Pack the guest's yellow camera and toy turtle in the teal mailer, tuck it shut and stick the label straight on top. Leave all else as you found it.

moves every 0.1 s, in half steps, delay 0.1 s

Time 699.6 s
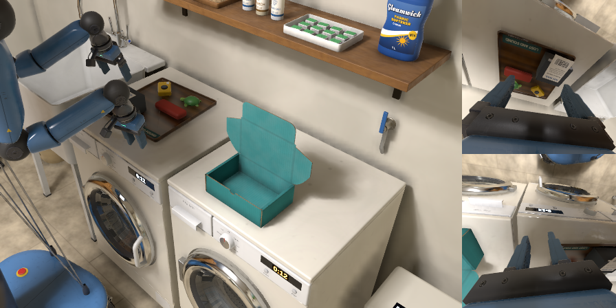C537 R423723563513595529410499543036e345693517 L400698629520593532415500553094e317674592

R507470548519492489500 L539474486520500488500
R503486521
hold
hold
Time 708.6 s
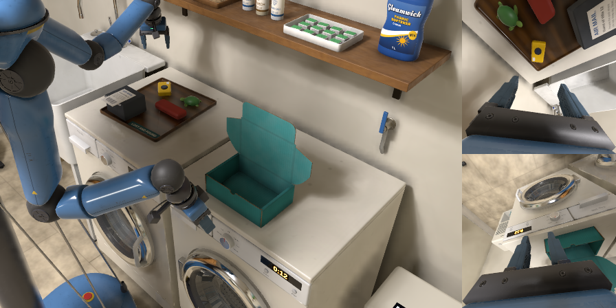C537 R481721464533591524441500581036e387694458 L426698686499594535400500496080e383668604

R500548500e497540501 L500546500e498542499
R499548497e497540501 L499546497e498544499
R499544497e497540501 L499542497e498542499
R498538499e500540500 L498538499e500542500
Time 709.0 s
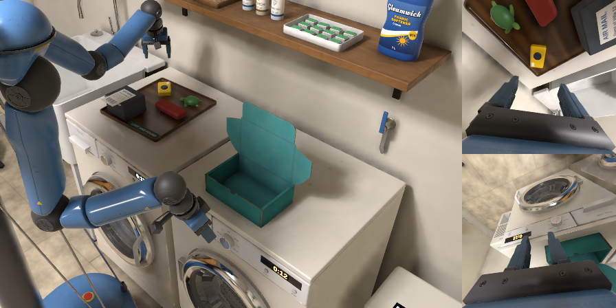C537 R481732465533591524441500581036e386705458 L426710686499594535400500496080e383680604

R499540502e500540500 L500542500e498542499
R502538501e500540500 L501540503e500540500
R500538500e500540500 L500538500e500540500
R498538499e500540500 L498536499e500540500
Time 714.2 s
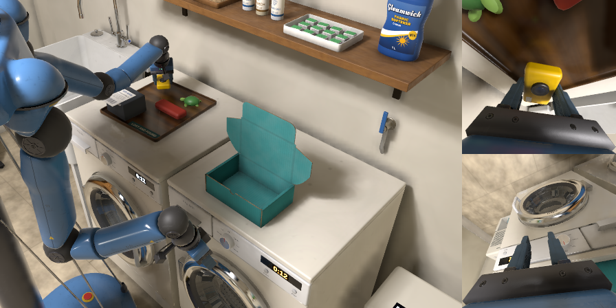C537 R481757465533591524441500581036e387731458 L428742699496591542401501489056e385700609

L509426473523504503500
L519454449517508502500
L526476426513510502500
L531492412509512500500
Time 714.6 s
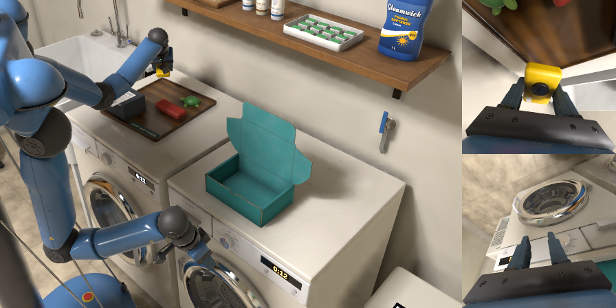C537 R481757465533591524441500581036e387731458 L430725692496582557400501492056e385706601

L533496404507514499500
L532498402504514500500
L533500403504512500500
L533500403504512500500
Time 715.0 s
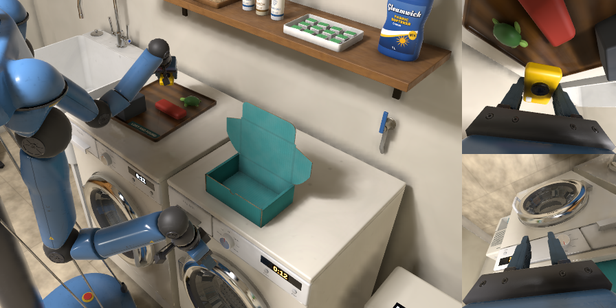C537 R481757465533591524441500581036e387731458 L438724669503578562400501503056e383717584

L533500403504514500500
L533500403504514500500
L533500403502514501500
L533500403502514501500
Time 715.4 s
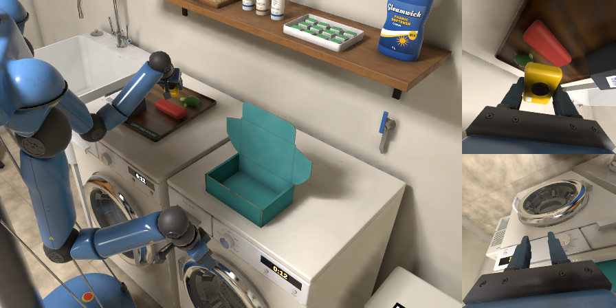C537 R481757465533591524441500581036e387731458 L445724647509576564401501514056e381722573

L533500403502514501500
L534498401500514500500
L534498401500514500500
L532500402500514500500
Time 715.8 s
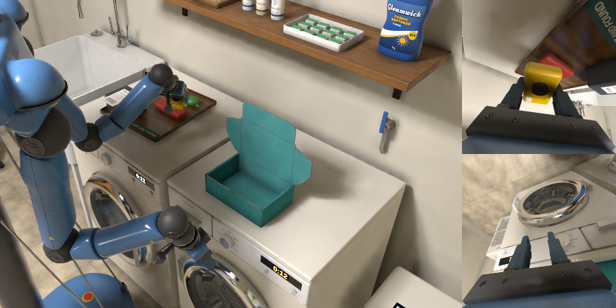C537 R481757465533591524441500581036e387731458 L451724628515575564403500523056e380723566

L532500402498514499500
L533500403498514499500
L534500401500514500500
L538500403500514500500
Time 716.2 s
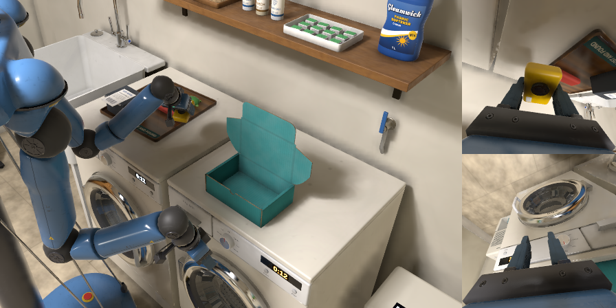C537 R481757465533591524441500581036e387731458 L458724606522576562406500533056e380724558

L541500406497514501500
L544502408494514504500
L548504410494514504500
L553504413491514504500
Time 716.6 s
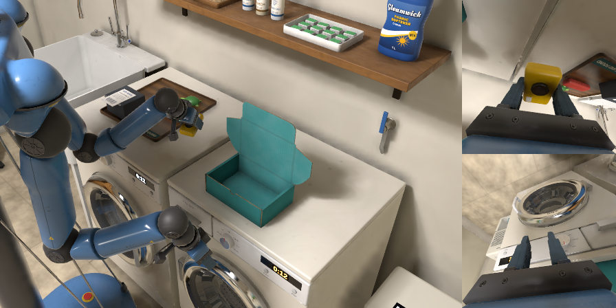C537 R481757465533591524441500581036e387731458 L469725583528577557410499544056e386722550

L556506416490516506500
L559508418489516508500
L565508421487516507500
L570508423485516508500
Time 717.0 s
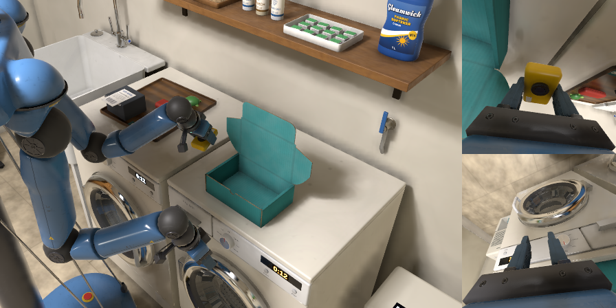C537 R481757465533591524441500581036e387731458 L479726566529582550415498553056e393718546

L572510424484516510500
L574510425484516510500
L575510426484516510500
L576510429483516512500
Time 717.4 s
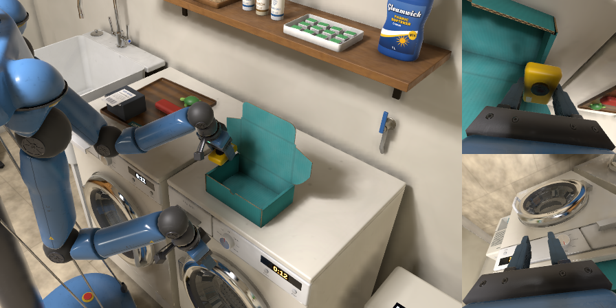C537 R481757465533591524441500581036e387731458 L495729549528589537422499563056e406707541

L570508432484514510500
L541504458488508505500
L513500488
L501498503
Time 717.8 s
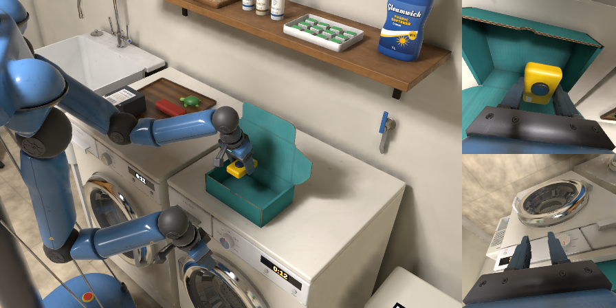C537 R481758464533591524441500581036e387731458 L509731535524594525428500570056e418693537

hold
L498502504
L496526507
L493550510500502500500
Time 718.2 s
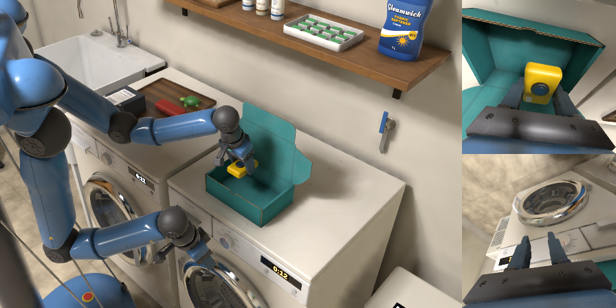C537 R481757465533591524441500581036e387731458 L509731536524594524428500570056e418693537

L493560510
L497560505
L499558502
L498554499
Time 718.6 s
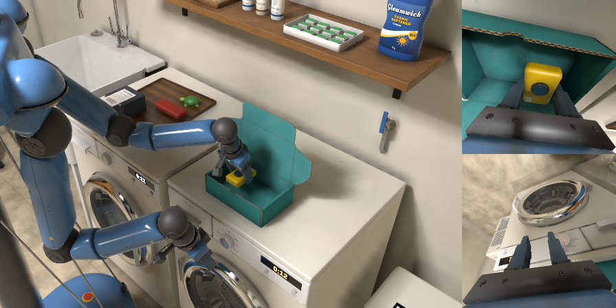C537 R481757465533591524441500581036e387731458 L508743538524594524429500570056e415697539

L499540497
L501526498500500500514
hold
hold
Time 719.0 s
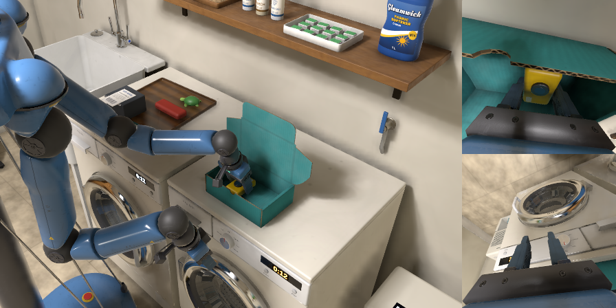C537 R481757465533591524441500581036e387731458 L508753538524594524429500570056e415698539

hold
hold
hold
hold
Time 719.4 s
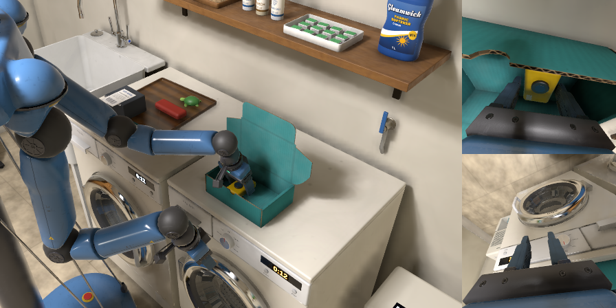C537 R481757465533591524441500581036e387731458 L508753538524594524429500570070e415698539

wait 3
L500500500
hold
hold
L496456500
L491412500
L486400502501500498500
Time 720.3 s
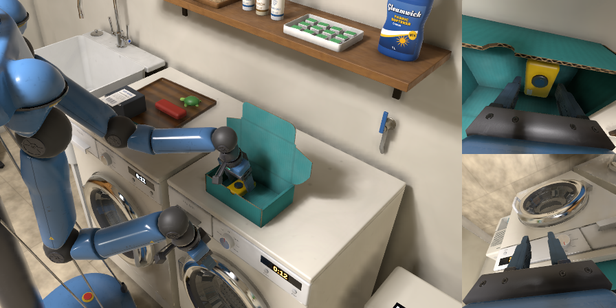C537 R481757465533591524441500581036e387731458 L507747538524594524429500570070e415698539

L480408508501504498503
L467432526504510497500
L452458545505514494505
L438480561507518490500
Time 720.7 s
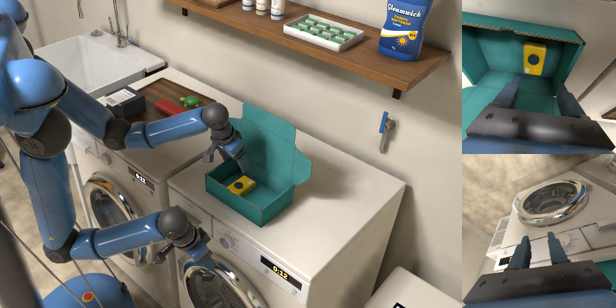C537 R481757464533591524441500581036e387731458 L500729543529593524434501575075e410704541

L431490570507522490500
L427496573507524490500
L427498573507524490500
L425498572506524492500
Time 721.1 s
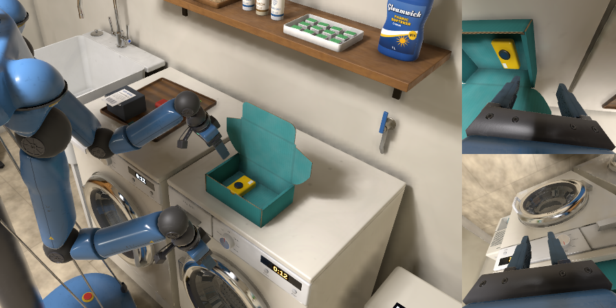C537 R481757465533591524441500581036e387731458 L485727558541589522448502585075e393718549

L427498573504524496503
L435498575502522496500
L444498579502522496500
L460498587501520498500
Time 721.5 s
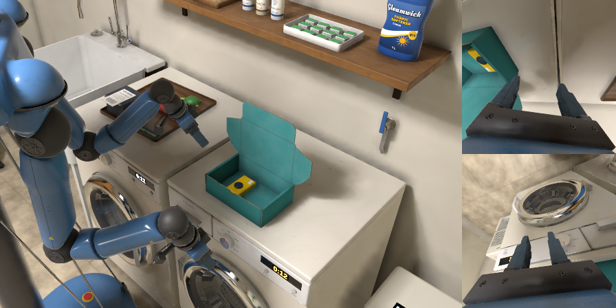C537 R481757465533591524441500581036e387731458 L472727573547587517462502593075e382724555

L477500594501518498500
L488500599501518498500
L492500601503518499500
L492500601503518499500
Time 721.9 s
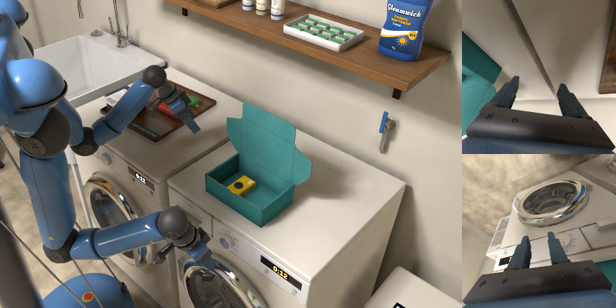C537 R481757465533591524441500581036e387731458 L467727594550586510476502597078e378725563

L490500600500518500500
L490498600500516500500
L492498601502516501500
L492500601502518501500
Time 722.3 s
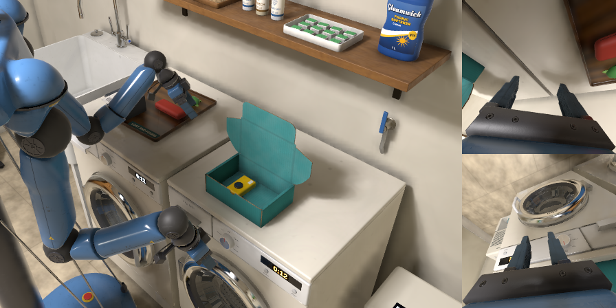C537 R481757465533591524441500581036e387731458 L465727616551586503490502599078e380722575

L490500600501518503500
L490500600502516505500
L490500600502516505500
L489500602502518505500
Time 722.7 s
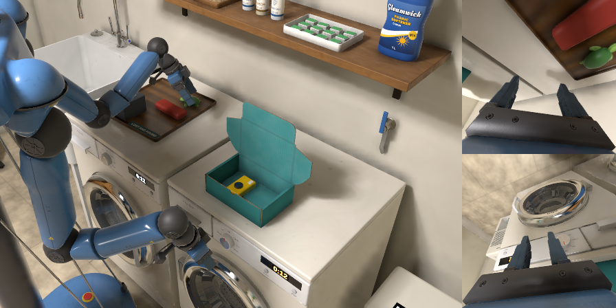C537 R481757465533591524441500581036e387731458 L463727641549587496505501600078e385712592

L487500601502518505500
L487506597502516505500
L484514593503516504500
L478532588502518501500
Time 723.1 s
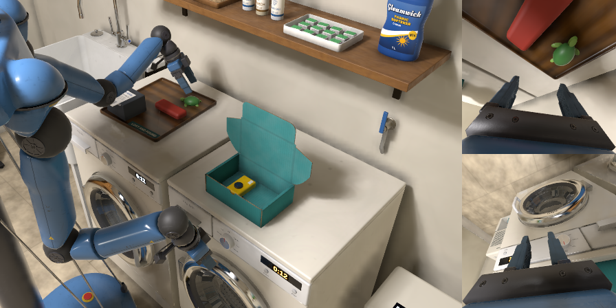C537 R481757465533591524441500581036e387731458 L460729663545589490519501598078e388699607

L475544577503516499500
L483530543503510499500
L495510513
hold
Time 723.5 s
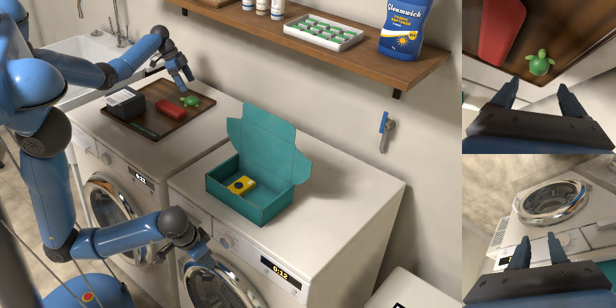C537 R481757465533591524441500581036e387731458 L457735674544589487528500596078e387692615

hold
hold
hold
L510534494
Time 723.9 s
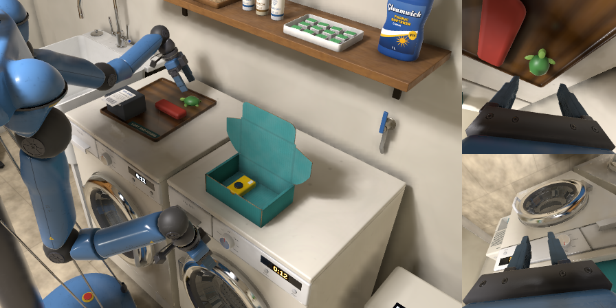C537 R481757464533591524441500581036e387731458 L457735673544589488527500596078e387692614

L520566488
L517572488
L507558495
L501538498
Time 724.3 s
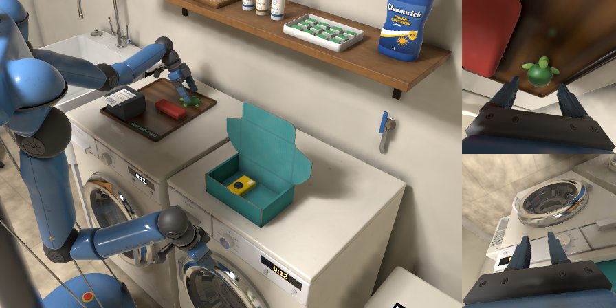C537 R481757465533591524441500581036e387731458 L460749672544589488527500596078e388693613

L500520500500500500471
L500508500
hold
hold
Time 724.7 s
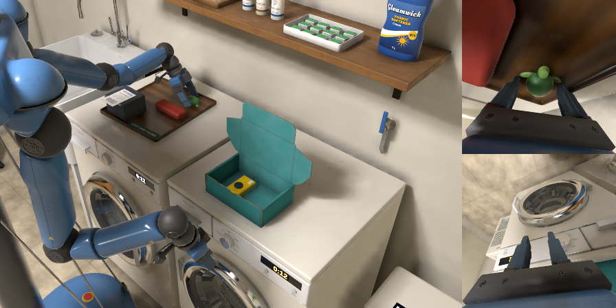C537 R481757465533591524441500581036e387731458 L460752671544589487527500596061e389692614

hold
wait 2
L500500500500500500496
hold
hold
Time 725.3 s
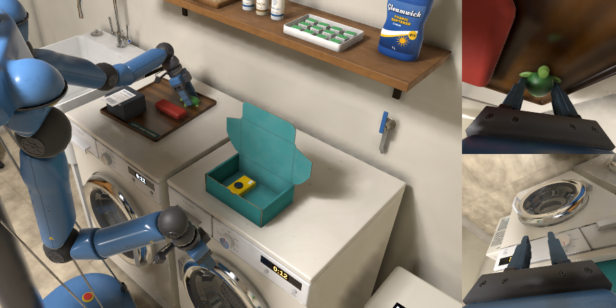C537 R481757465533591524441500581036e387731458 L460752671544589487527500596052e389692614

L498468499500500500504
L498434499
L500412500
L500402496
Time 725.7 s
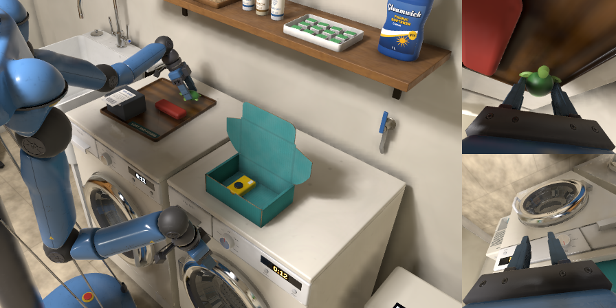C537 R481757465533591524441500581036e387731458 L460743672544589488527500596052e388693613

L501410480500498500500
L504430462500494500500
L506462436498492499500
L508482412498488499500
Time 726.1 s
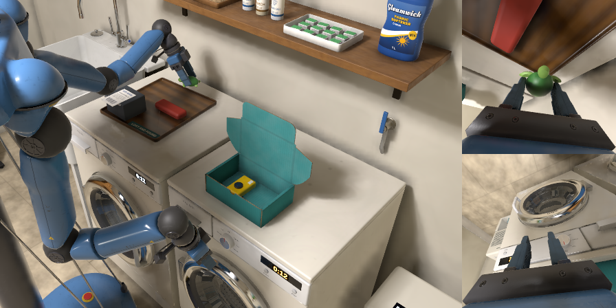C537 R481757465533591524441500581036e387731458 L460725666544589490524499597052e389695611

L510496400500486500500
L510500395500486500500
L509502393497486501500
L509502393497484501500
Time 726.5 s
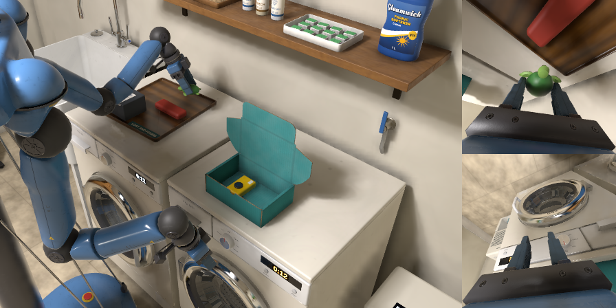C537 R481757465533591524441500581036e387731458 L462724641545589495512500599052e387710594

L510500395498484499500
L510500395500486500500
L510500395500486500500
L510500395498486499500
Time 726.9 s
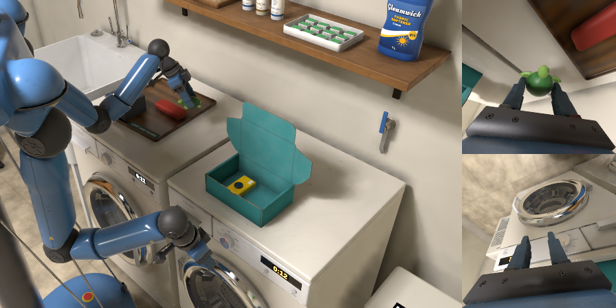C537 R481757465533591524441500581036e387731458 L464724621546589500502499600052e385717583

L508500394498486499500
L508500394500484500500
L512500396499484502500
L513500399499486502500
